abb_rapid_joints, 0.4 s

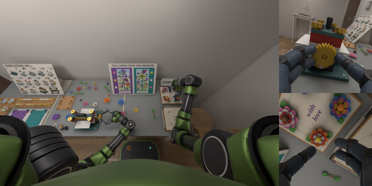R joints 16 10 115 32 -98 137, 526 -284 132, 0 0 -100, -76 -65 0, 31, tips 0 -25 145, 12 24 147, -12 23 146. L joints -39 -19 97 -95 -90 -163, 337 295 88, -1 100 0, 99 1 13, 29, tips 0 23 145, 12 -23 146, -12 -23 146. Torso joints 609. Base. Head 0 57. Camera 102 0 801, 54 0 -84, 0 -100 0
T_ROB_R: MoveAbsJ [15.5,10.2,115.3,32.5,-98.4,136.9], vmax, fine, tool0;
T_ROB_R: g_MoveTo 31.3;
T_ROB_R: Set_thumb [0.0,-24.8,145.1];
T_ROB_R: Set_index [11.5,23.7,146.5];
T_ROB_R: Set_middle [-11.5,23.5,146.4];
T_ROB_L: MoveAbsJ [-38.6,-19.2,97.5,-95.1,-90.3,-162.6], vmax, fine, tool0;
T_ROB_L: g_MoveTo 29.2;
T_ROB_L: Set_thumb [0.0,23.2,144.6];
T_ROB_L: Set_index [11.5,-23.4,146.4];
T_ROB_L: Set_middle [-11.5,-22.7,146.1];
Set_torso [608.8];
Set_base [0.0,0.0,0.0];
Set_head [0.0,57.3];

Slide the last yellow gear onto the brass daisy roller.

T_ROB_R: Set_thumb [0.0,-24.9,145.0];
T_ROB_R: Set_index [11.5,24.3,146.5];
T_ROB_R: Set_middle [-11.5,24.2,146.3];
T_ROB_L: MoveAbsJ [-35.2,-19.1,97.8,-94.9,-89.3,-162.8], vmax, fine, tool0;
T_ROB_L: g_MoveTo 14.0;
T_ROB_L: Set_thumb [0.0,8.9,140.3];
T_ROB_L: Set_index [11.5,-10.7,142.6];
T_ROB_L: Set_middle [-11.5,-11.0,142.8];
Set_base [0.0,-0.1,0.0];
